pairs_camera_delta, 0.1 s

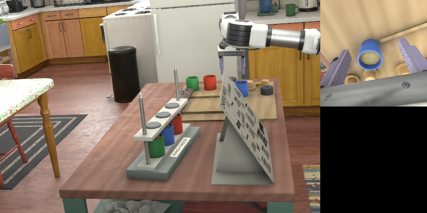R 314 -152 1958, 9 95 31, -93 -3 36, 78. Base. Camera 1501, -10 -94 -31

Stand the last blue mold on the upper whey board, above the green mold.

position x=+32 y=+8 z=+39 rotation rx=+0.3 ry=+0.1 rz=+0.0
